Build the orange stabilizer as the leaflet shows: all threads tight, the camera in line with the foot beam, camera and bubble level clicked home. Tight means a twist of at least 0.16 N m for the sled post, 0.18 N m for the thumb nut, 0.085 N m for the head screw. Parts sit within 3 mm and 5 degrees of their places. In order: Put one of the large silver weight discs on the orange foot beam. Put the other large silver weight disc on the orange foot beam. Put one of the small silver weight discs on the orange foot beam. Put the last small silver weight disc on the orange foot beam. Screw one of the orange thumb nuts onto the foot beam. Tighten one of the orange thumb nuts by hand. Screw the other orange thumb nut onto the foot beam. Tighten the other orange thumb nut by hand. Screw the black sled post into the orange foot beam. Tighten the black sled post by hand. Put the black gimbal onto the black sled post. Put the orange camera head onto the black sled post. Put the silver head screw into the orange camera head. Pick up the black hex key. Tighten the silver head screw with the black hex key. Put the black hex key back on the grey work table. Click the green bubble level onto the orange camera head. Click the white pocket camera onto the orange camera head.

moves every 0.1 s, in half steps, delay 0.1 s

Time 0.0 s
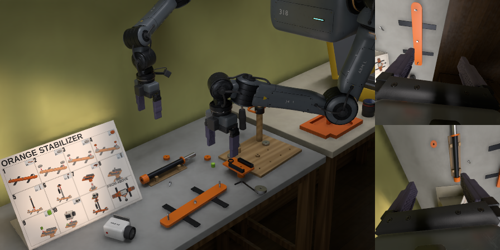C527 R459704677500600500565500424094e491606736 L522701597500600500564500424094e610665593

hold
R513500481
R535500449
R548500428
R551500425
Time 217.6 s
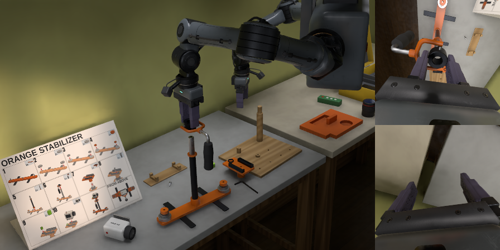C527 R554739765500600500470500405094e611648803 L497683605500600500443500582039e543599550

L500536502
L500524500
L500512500
L500508498
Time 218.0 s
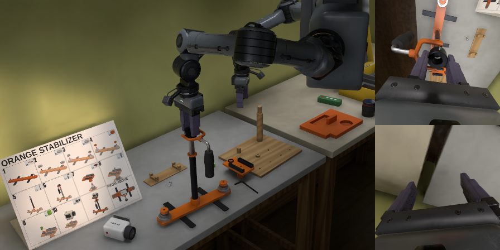C527 R554739765500600500470500405094e611648803 L497689605500600500443500582039e541601549

L500506498
hold
L498500500
hold
hold
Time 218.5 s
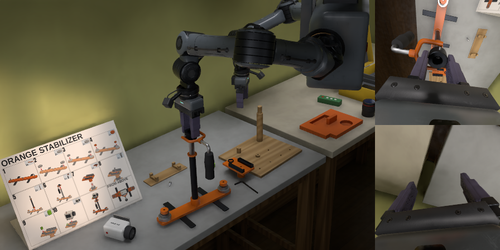C527 R554739765500600500470500405094e611648803 L497690605500600500443500582039e541602550

L498526500
L498552500
L500560502
L500554500e487532498
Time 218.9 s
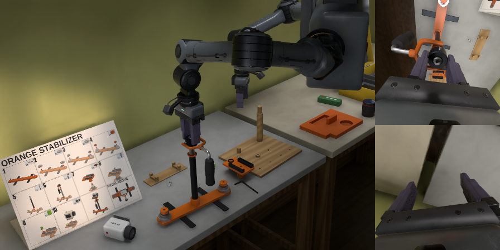C527 R554739765500600500470500405094e611648803 L497699605500600500443500582039e539605550

L498536500
L498514500
L498502500
hold
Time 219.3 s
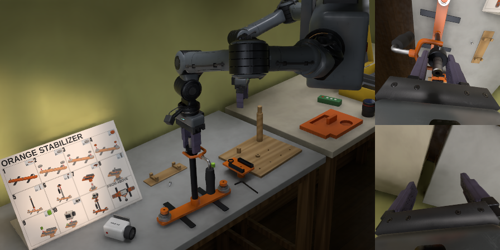C527 R554739765500600500470500405094e611648803 L497704605500600500443500582039e538609550

hold
L498500500500500502510
hold
hold
L498500500500500500500
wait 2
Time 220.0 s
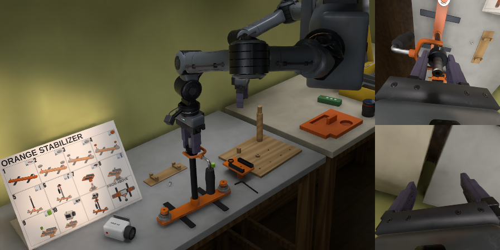C527 R554739765500600500470500405094e611648803 L497704605500600500443500582039e538609550

hold
hold
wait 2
L502466500
L502432502500502500529
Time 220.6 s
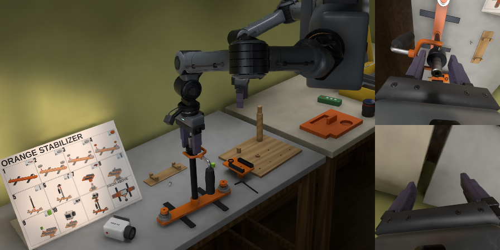C527 R554739765500600500470500405094e611648804 L497703605500600500443500582049e538608549

L510428512500508500500
L526442528500516500500e507470507
L546468552500532498500e497468519
L564492571500546498500e485474529
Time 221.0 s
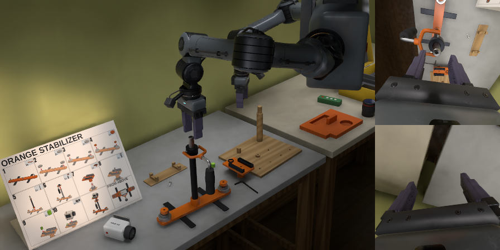C527 R554739765500600500470500405094e611648803 L501689610499600500451499587056e540602551

L572510578500552500500e476480537
L569524577500554500500e470482546
L564544569500554498500e461492554
L556562563500554498500e453506564
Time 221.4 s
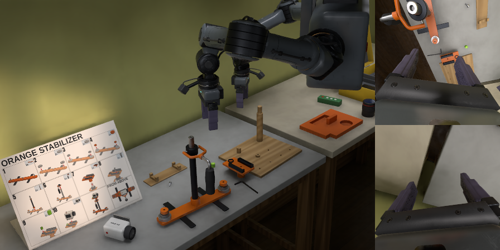C527 R554739765500600500470500405094e611648803 L517692626500600499489500599078e533598561

L549578556502554500500e448530559
L544588549502552500500e447550553
L541590543502552500500e450560560
L538592542500550500500e452574558
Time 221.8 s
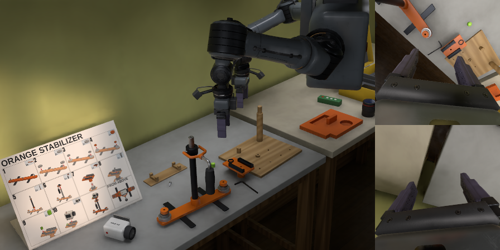C527 R554739765500600500470500405094e611648803 L528710638500600500531500595078e522607576

L536592542502550500500
L538590542502550500500
L538590542500550500500
L536584538500546500500
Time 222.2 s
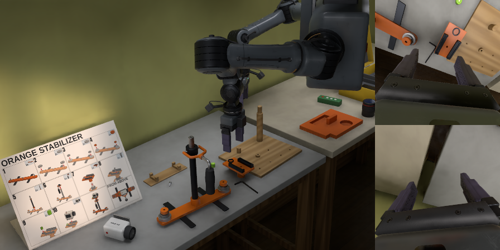C527 R554739765500600500470500405094e611648804 L536730647500600500565500576078e514623592

L521550525502528502500
L505516507
L500500498500500500500
hold
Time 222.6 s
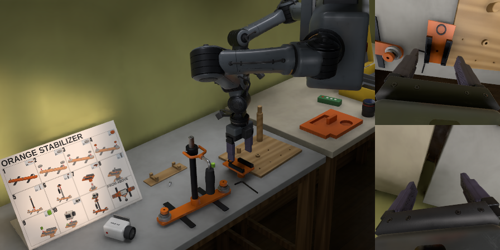C527 R554739765500600500470500405094e611648803 L540740651500600500577500564078e513628598

L500504500
L500530500
L500554498
L500554500e500556492
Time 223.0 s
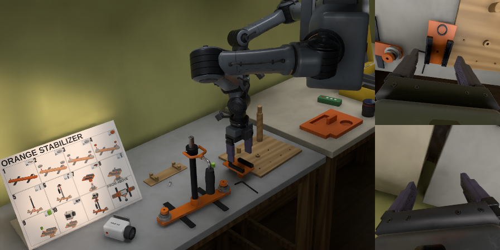C527 R554739765500600500470500405094e611648804 L540744651500600500577500564078e512633599

L500540500e502546489
L500528498
L500518500
L500510502
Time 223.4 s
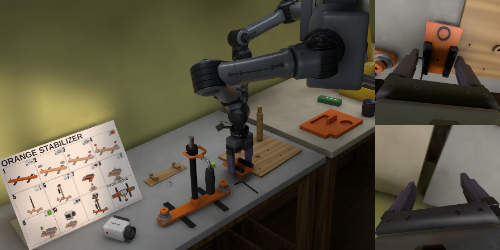C527 R554739765500600500470500405094e611648803 L540753651500600500577500564078e513640598

hold
hold
L500498498500500500460
L500500498500500500460
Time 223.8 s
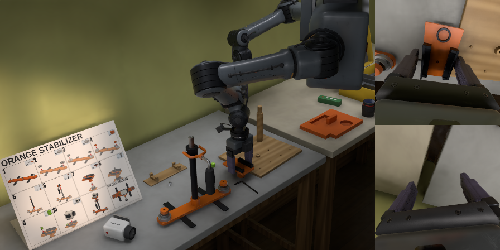C527 R554739765500600500470500405094e611648803 L540753651500600500577500564078e513640598

L500500500500500500460
hold
hold
L500500500500500500460
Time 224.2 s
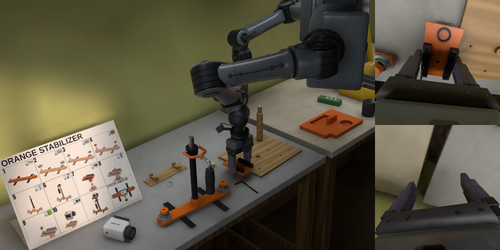C527 R554739765500600500470500405094e611648803 L540753651500600500577500564062e513640598

L500500500500500500490
L500500500500500500490
L500500500500500500490
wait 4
L500470500
L500440498500498500500
L488418490500486500500
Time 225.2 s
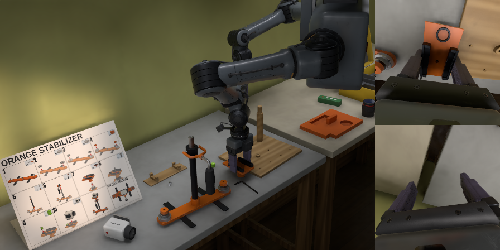C527 R554739765500600500470500405094e611648804 L540749652500600500577500564062e513636596

L480406479500474500500
L474398470500464500500e515430438
L469396465500456500500e524426430
L464396462500454498500e532430433
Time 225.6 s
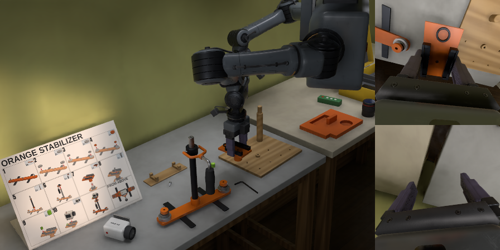C527 R554739765500600500470500405094e612648804 L536727646500600501561500579062e516621583

L464396462498454498500
L465394464498452500500
L464394462500452500500e550432440
L464396460500452500500e556424449
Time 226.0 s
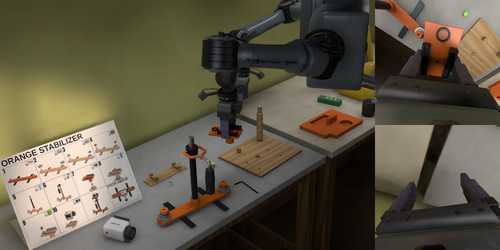C527 R554739765500600500470500405094e611648804 L528704638500600500528500596062e525607568

L464396460500452498500e557434455
L457404453500450498500e559442458
L446418441498448500500e553462459
L434442429498448500500e546478463
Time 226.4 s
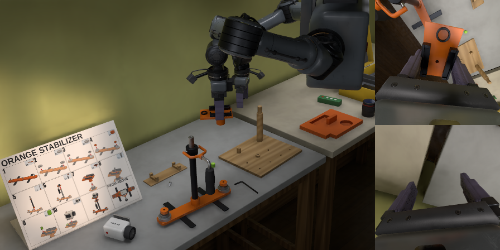C527 R554739765500600500470500405094e612648803 L519682628500600500490500600062e538595557

L426464422500448500500e537492467
L423482417500450500500e523508471
L426498420498456500500e510518478
L446522441498468500500e501520486
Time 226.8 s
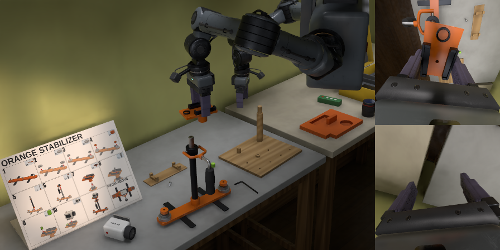C527 R554739765500600500470500405094e611648804 L502675611501600501453500588062e544596550

L469540465498482502500
L487530486
L495510497
L498500500500500500500
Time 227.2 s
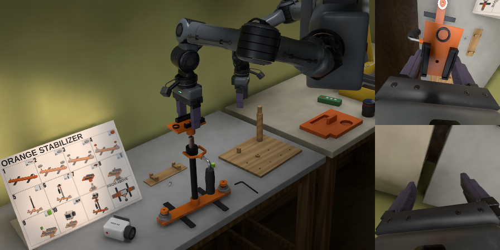C527 R554739765500600500470500405094e611648804 L497680604500600500443500582062e543599549

hold
L500502500
L500508500
L500514502
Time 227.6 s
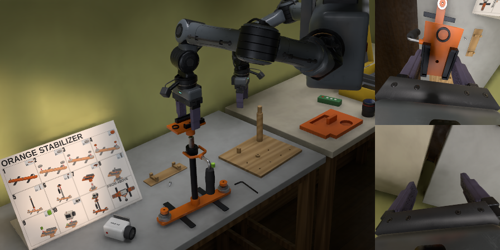C527 R554739765500600500470500405094e611648804 L496681604500600500443500582062e543599549

L500514502
L500510500
L500506500
L500506500
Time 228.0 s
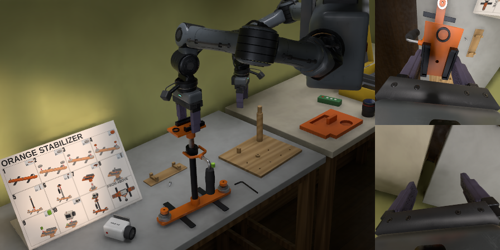C527 R554739765500600500470500405094e611648804 L496684604500600500443500582062e542600549

hold
hold
hold
L498526500
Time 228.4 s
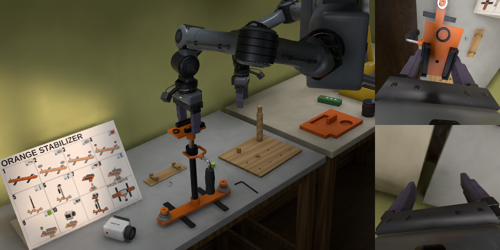C527 R554739765500600500470500405094e611648804 L497684604500600500443500582062e542601549

L498548500
L500536500
L500514500
hold
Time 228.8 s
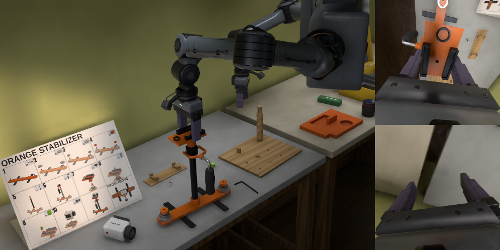C527 R554739765500600500470500405094e611648804 L496692605500600500443500582062e541603549

hold
L500500500500500500515
hold
hold
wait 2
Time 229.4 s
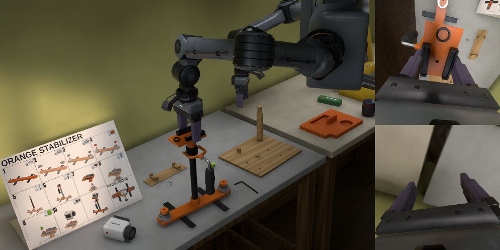C527 R554739765500600500470500405094e611648804 L497692605500600500443500582071e541603549

hold
hold
hold
L500474500
L500448500e512476500
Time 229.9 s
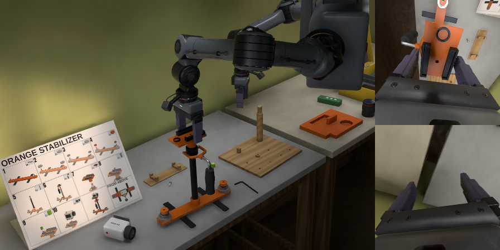C527 R554739765500600500470500405094e611648803 L497689605500600500443500582077e541603549

L498438498e513470504
L500444500
L500466500
L500488500
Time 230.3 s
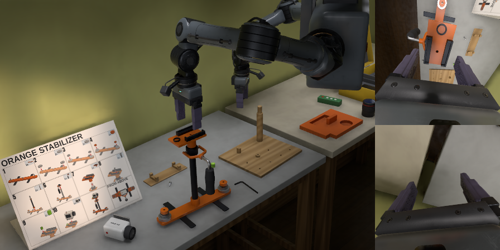C527 R554739765500600500470500405094e611648803 L496678604500600500443500582077e544598549

hold
hold
L477502541500490500460
L456504581500478500460
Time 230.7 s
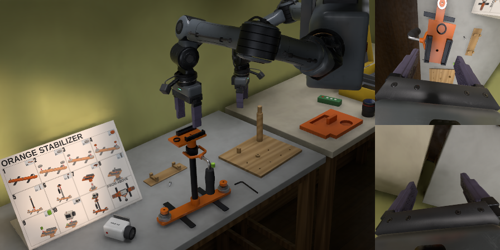C527 R555739764500600500470500405094e611648803 L495678608500600500440500580077e541597553

L450520593500474500460
L457540583500472500500
L465564565500472500460
L473584552500472502465e457532551
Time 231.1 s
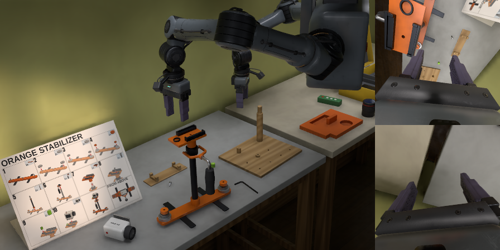C527 R554739765500600500470500405094e611648803 L485687626501600499425501566042e528597571

L479596539502474502500
L483602530502476502500e462566527
L485604527500476502500e464572527
L485602527500474502500e470564534
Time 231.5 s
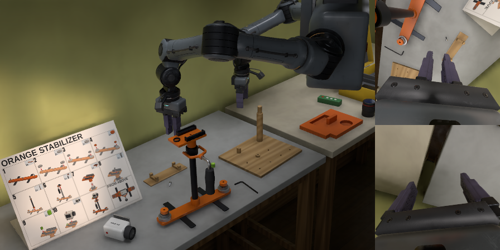C527 R554739765500600500470500405094e611648803 L481709634500600500413501550022e520610579

L483602528500474502500
L484602525500476500500
L485602527500476500500
L483602528500476502500
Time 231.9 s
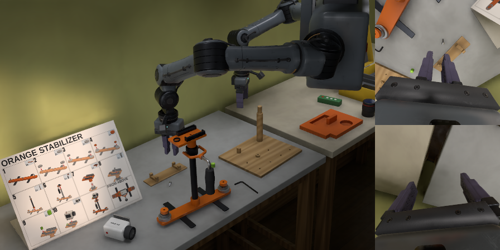C527 R554739765500600500470500405094e611648803 L478732641501600500405501532022e514624589

L485602527500476502500e487566551
L486594525500478502500
L491558516500486502500
hold
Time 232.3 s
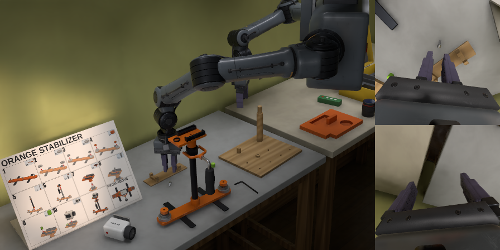C527 R554739765500600500470500405094e611648804 L475751647500600500402500517022e513637600

hold
hold
hold
hold
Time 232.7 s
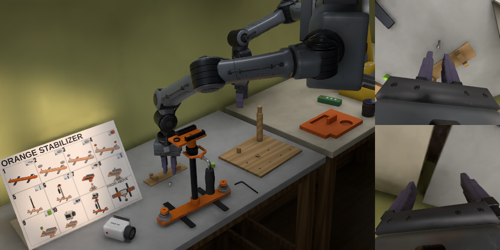C527 R554739765500600500470500405094e611648804 L475751646500600500401500517022e513637599

L500526498
L500548500
L502546502
L500530502
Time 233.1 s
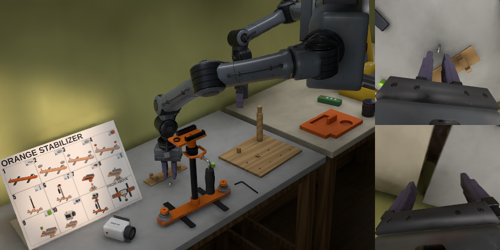C527 R554739765500600500470500405094e611648804 L475758647500600500402500517022e513643602

L498522498
L500516498
L500510500
hold
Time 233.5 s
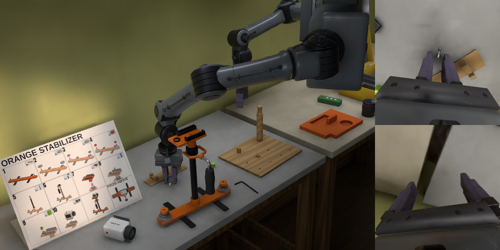C527 R554739765500600500470500405094e611648804 L475762646500600500402500517022e513645603

hold
L498500502500500500495
hold
hold
hold
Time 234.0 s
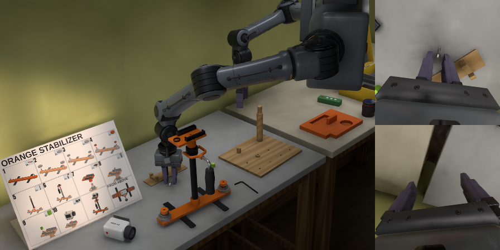C527 R554739765500600500470500405094e611648804 L475762646500600500402500517022e513645603

L502500500500500500495
hold
L500500500500500500496
hold
